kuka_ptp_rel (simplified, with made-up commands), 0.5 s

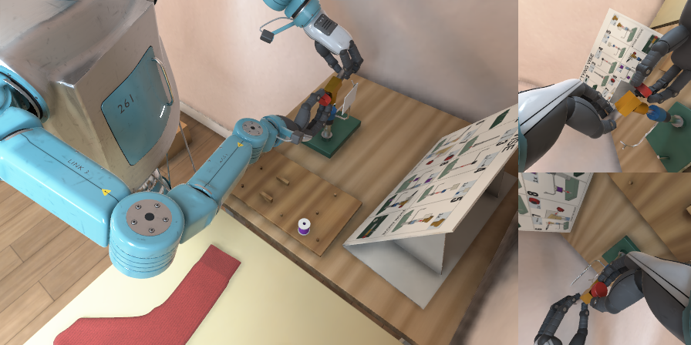R joints 84 19 -103 100 -1 -22 -107, 513 144 955, 36 89 29, 22 22 -95, 33, tips 15 23 125, 24 70 126, 7 71 125. L joints 121 56 -117 126 40 -57 58, 544 220 990, 33 21 -92, -87 44 -21, 12, tips 16 -32 124, 24 -59 126, 6 -59 125. Torso joints 262. Base. Camera 607 -470 1507, -24 56 -79, 95 31 -7

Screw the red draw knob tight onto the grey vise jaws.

R: PTP_REL {A1 -6.93, A2 -12.28, A3 -10.54, A4 -8.48, A5 -37.00, A6 -43.13, A7 -22.62}
R: GRIP(32.9)
L: GRIP(0.0)
